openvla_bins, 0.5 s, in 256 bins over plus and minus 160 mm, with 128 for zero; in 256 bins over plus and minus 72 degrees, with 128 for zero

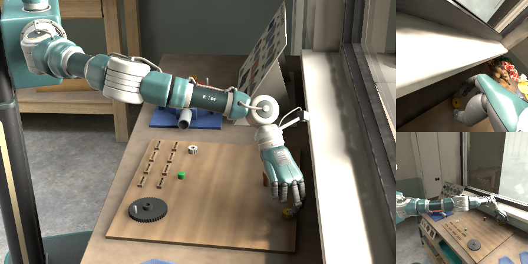R 210 166 1490, 4 88 47, 40 42 -81, 38, tips 15 21 124, 23 73 125, 6 74 125, -10 40 66, -22 39 59. Base. Camera 906, -3 -88 -47

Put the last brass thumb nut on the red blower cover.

128 138 133 128 127 128 98 128 128 128 128 127 128 128 127 128 128 128 128 128 128 128 128 128 128
